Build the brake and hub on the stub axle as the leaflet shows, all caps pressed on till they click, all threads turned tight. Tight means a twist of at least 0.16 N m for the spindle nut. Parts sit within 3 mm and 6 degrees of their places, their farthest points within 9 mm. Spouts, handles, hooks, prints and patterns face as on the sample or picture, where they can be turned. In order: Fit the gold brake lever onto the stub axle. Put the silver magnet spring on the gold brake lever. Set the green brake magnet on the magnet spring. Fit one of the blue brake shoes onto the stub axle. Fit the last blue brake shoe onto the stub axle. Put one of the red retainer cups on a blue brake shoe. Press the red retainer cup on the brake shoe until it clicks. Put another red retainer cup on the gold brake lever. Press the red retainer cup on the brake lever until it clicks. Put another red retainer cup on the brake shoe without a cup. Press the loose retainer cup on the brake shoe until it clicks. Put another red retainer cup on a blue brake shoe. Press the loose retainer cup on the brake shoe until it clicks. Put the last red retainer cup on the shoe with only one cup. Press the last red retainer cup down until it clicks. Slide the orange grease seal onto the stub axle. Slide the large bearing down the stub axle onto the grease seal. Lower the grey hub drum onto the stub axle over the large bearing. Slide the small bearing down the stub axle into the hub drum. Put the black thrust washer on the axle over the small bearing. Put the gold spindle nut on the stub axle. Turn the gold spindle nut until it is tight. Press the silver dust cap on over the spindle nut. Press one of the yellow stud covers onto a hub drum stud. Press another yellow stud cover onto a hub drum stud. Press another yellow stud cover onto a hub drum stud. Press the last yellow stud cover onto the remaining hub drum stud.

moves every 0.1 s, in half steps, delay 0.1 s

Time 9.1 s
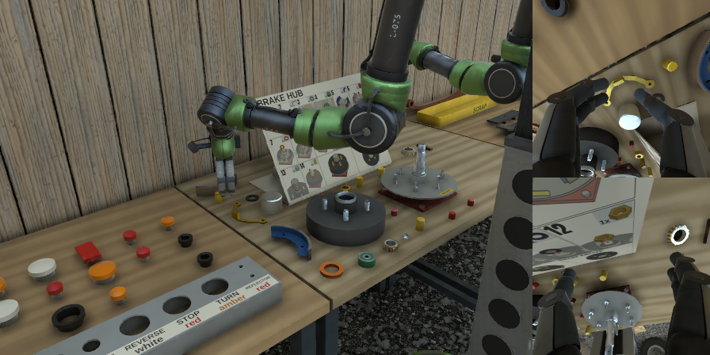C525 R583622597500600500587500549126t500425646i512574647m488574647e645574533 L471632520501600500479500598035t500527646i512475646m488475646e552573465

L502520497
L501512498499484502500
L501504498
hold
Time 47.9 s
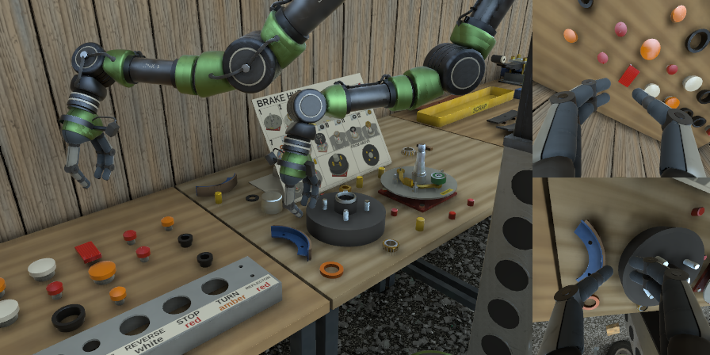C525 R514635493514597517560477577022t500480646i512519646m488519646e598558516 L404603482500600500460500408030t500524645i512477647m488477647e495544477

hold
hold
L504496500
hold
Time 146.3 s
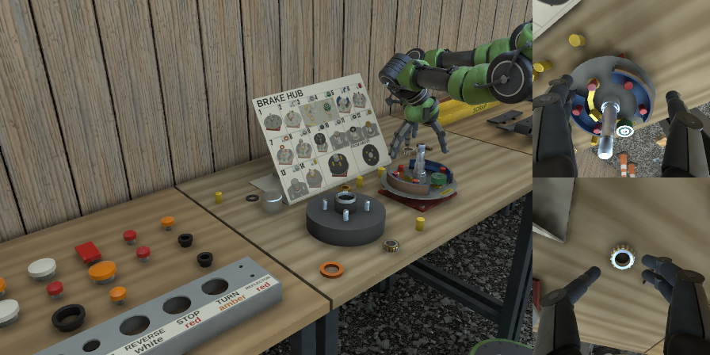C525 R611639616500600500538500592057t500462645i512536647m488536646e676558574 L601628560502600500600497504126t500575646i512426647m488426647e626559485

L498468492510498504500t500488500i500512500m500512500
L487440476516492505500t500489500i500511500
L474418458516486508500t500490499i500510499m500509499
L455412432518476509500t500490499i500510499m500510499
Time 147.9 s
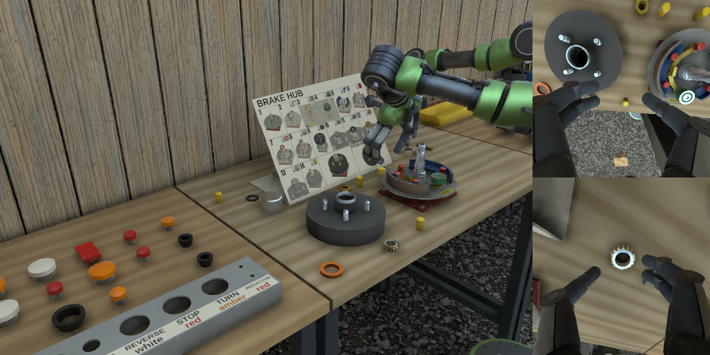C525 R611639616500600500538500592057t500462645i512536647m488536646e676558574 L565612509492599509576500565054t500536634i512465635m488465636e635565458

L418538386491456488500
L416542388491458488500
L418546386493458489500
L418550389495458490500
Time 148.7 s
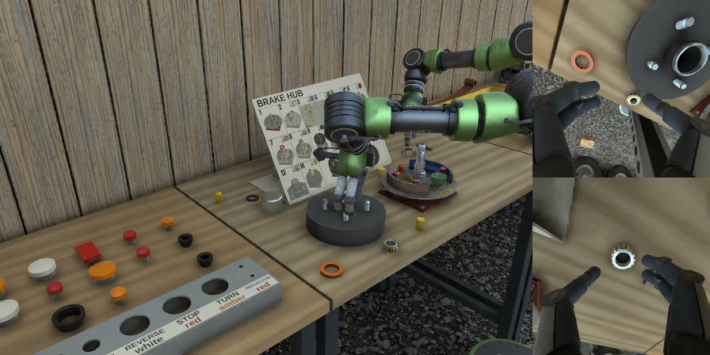C525 R610639616500600500538500592057t500462645i512536647m488536646e676558574 L541626476501600502542498591054t500536634i512465634m488466635e620563455

L442586415499468502500
L459582437499476502500
L475566461
L490542482
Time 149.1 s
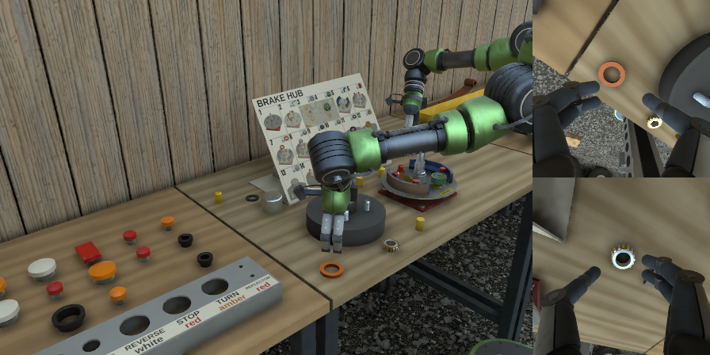C525 R610639616500600500538500592057t500462645i512536647m488536646e676558574 L531640461501600503524497597054t500536634i512465634m488466635e608558450

hold
L501506498
hold
hold
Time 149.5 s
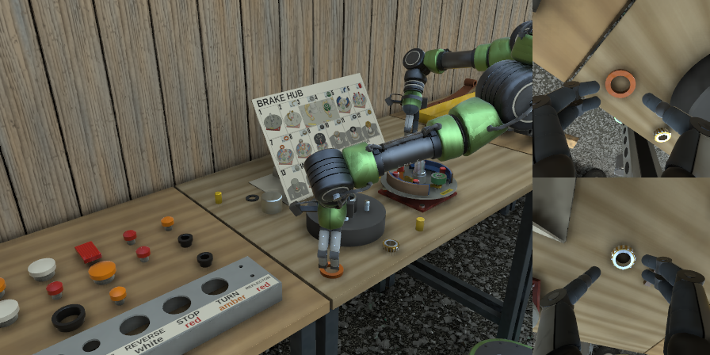C525 R610639616500600500538500592057t500462645i512536647m488536646e676558574 L530644460500600502522498597054t500536634i512465634m488466635e606558450

hold
hold
hold
L503498502
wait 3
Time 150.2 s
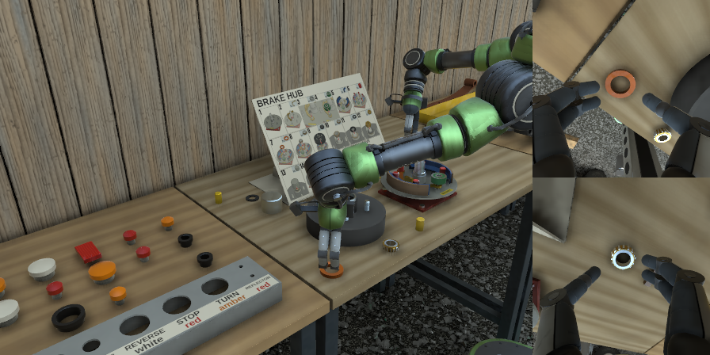C525 R610639616500600500538500592057t500462645i512536647m488536646e676558574 L530644460500600502523498597054t500536634i512465634m488466635e606558450

hold
L503510499
L503522499
L503538499
L503546499
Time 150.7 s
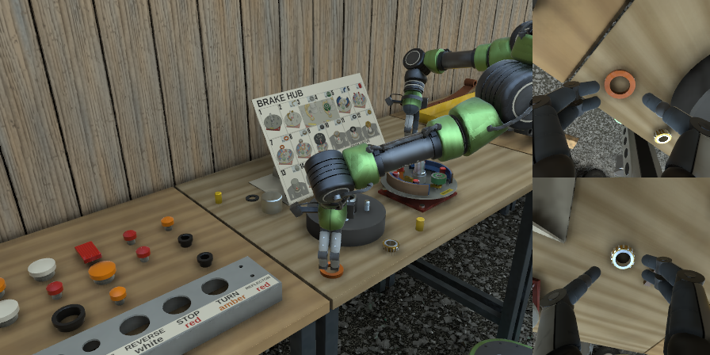C525 R610639616500600500538500592057t500462645i512536647m488536646e676558574 L530645460500600502523498597054t500536634i512465634m488466635e606558450

L503548499
L500540500
L503528499
hold
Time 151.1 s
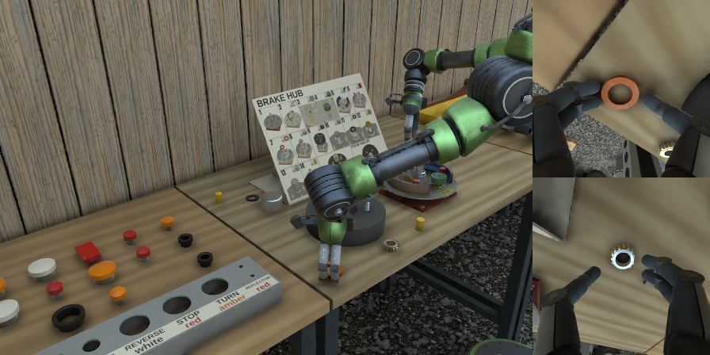C525 R610639616500600500538500592057t500462645i512536647m488536646e676558574 L530653460500600502522498597053t500536634i512465634m488466634e601555450

Lt500495496i500505497m500504497
hold
Lt500494497i500505498m500505498
Lt500495499i500504499m500505499
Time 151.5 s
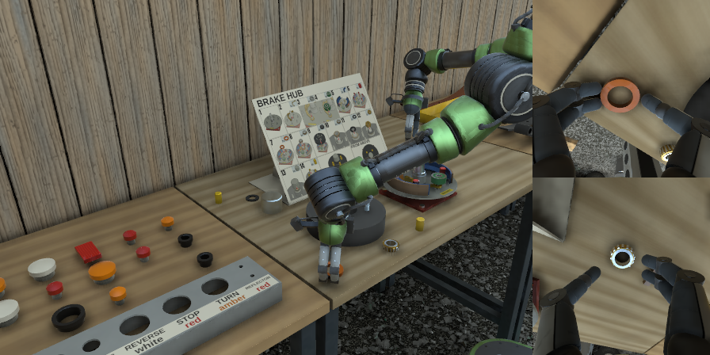C525 R611639616500600500538500592057t500462645i512536647m488536646e676557574 L530654460500600502522498597048t500533630i512469631m488469631e600555449

Lt500498500i500505500m500505500
Lt500497499i500502500m500502500
Lt500488495i500508497m500507497
Lt500480490i500513495m500513495
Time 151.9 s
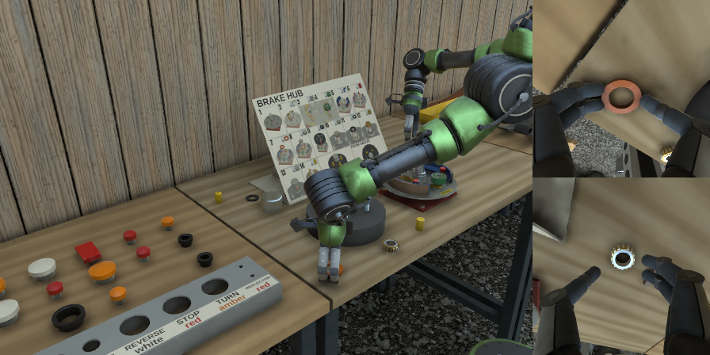C525 R611639616500600500538500592057t500462645i512536647m488536646e676558574 L530654460500600502522498597043t500532629i512471630m488472630e600555449

Lt500479489i500515494m500515494
Lt500480491i500516494m500516494
hold
hold
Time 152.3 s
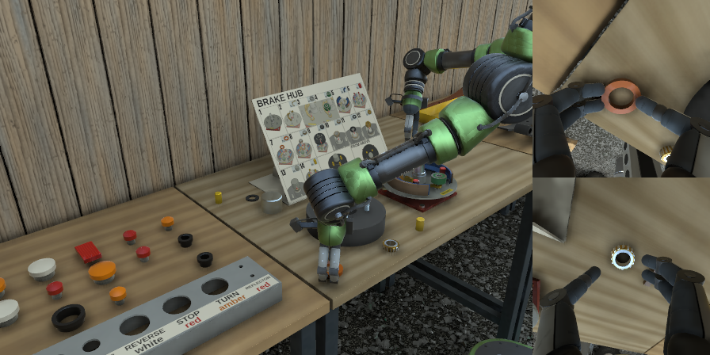C525 R611639616500600500538500592057t500462645i512536647m488536646e676558574 L529654460500600503522497597037t500526625i512472630m488472630e600555449

L506490499
L506474501498504499500
L512462507498514499500
L519454519499530502500
L535450538500556504500
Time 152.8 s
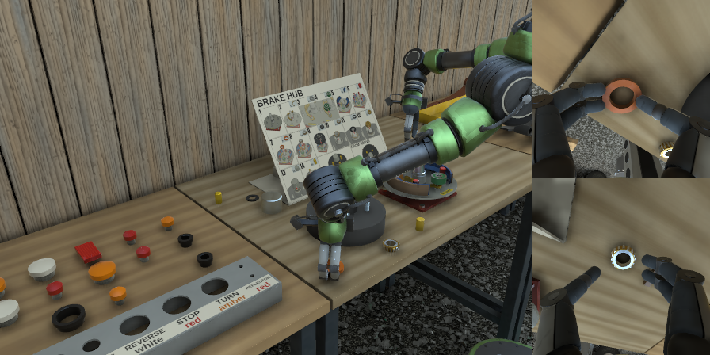C525 R610639616501600500538500592057t500462645i512536647m488536646e676558574 L530651461501600502526498597036t500527627i512473630m488473630e603557450

L550446556499582506500
L560444567498602515500
L567446574496612526500
L571448576497614536500
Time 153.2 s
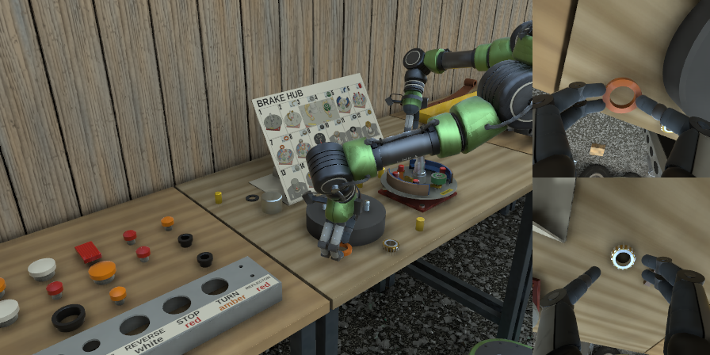C525 R611639616500600500538500592057t500462645i512536647m488536646e676558574 L536644468497600502557500582036t500527627i512473630m488473630e609559454

L573450576495616542500
L573452576493616545500
L573454576489616545500
L572456577485616543500t500482490i500514495m500514495
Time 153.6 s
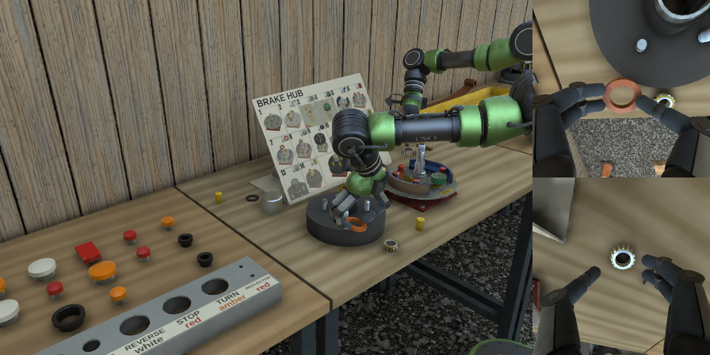C525 R611639616500600500538500592057t500462645i512536647m488536646e676558574 L547635481476597507594521526036t500527627i512473630m488473630e630565457

L571456579480616540500
L571456579477616533500
L571456579473616528500
L573458580469616523500
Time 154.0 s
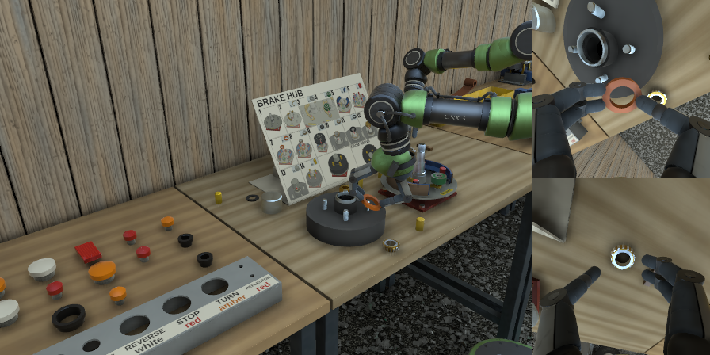C525 R611639616500600500538500592057t500462645i512536647m488536646e676558574 L556629492464592515588539472036t500527627i512473630m488473630e641566455

L572460582468616522500
L572460582465616518500
L570462581465616516500
L568462580462616512500
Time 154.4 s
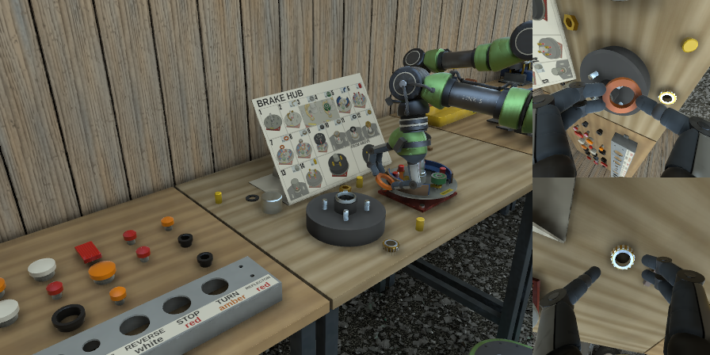C525 R611639616500600500538500592057t500462645i512536647m488536646e676558574 L567623506464591522548538421036t500527627i512473630m488473630e646566453

L568464580460616508500
L566466580458618503500
L567468581458618500500
L566470580455616493500
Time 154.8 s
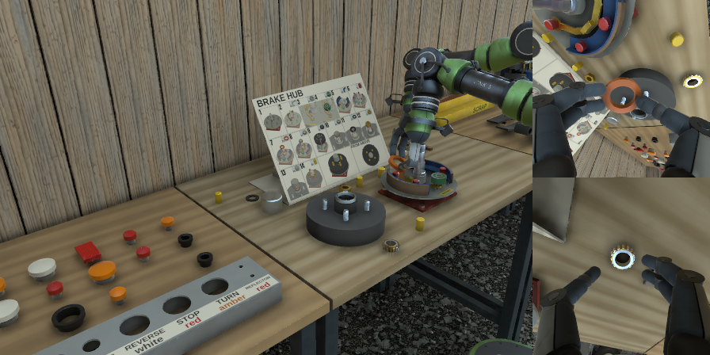C525 R611639616500600500538500592057t500462645i512536647m488536646e676558574 L578617520476595521481517403036t500527627i512473630m488473630e644566454

L566472580453616488500
L564476579455616486500
L565480578459616487500
L563488574470614491500
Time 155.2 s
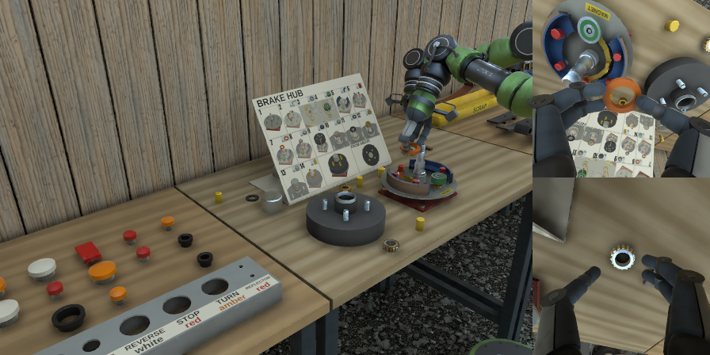C525 R611639616500600500538500592057t500462645i512536647m488536646e676558574 L587613531489599510433500426036t500527627i512473630m488473630e641565460

L558498566480604495500
L547510550489582498500
L533518534496556500500
hold
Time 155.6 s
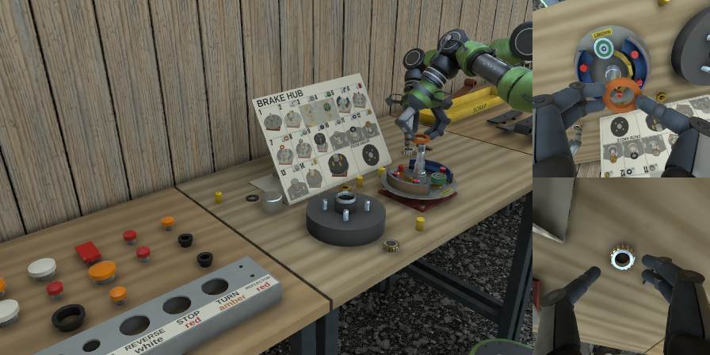C525 R611639616500600500538500592057t500462645i512536647m488536646e676558574 L597613543496600499403496478036t500527627i512473630m488473630e641565465

L507510507500514500500
hold
hold
hold
